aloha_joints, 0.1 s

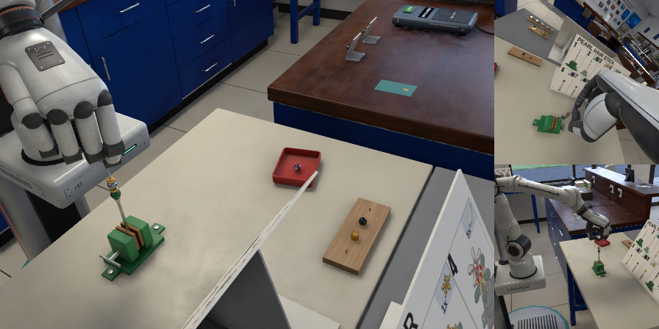R joints 26 -19 122 0 46 -30, 500 -161 199, 4 -1 -100, 97 -25 4, 0, tips 24 51 155, 26 80 157, 9 63 93, -14 60 83, -31 58 75. Torso joints 409. Camera 992 -451 579, -49 62 -61, 82 57 -8
[0.458, -0.334, 2.124, -0.004, 0.801, -0.526, 0.00, 0.024, 0.051, 0.155, 0.026, 0.080, 0.157, 0.009, 0.063, 0.093, -0.014, 0.060, 0.083, -0.031, 0.058, 0.075, 0.409]

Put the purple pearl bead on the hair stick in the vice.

[0.457, -0.332, 2.134, 0.002, 0.787, -0.525, 0.00, 0.024, 0.055, 0.153, 0.027, 0.077, 0.155, 0.009, 0.063, 0.093, -0.015, 0.059, 0.083, -0.030, 0.058, 0.075, 0.409]
